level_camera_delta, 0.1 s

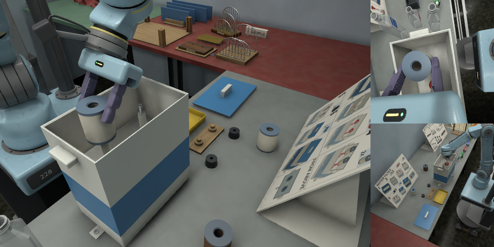R -171 242 358, -38 77 -51, -80 0 59, 51. Camera 516, -1 63 78, 100 2 0

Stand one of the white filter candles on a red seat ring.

R501522500500500500491
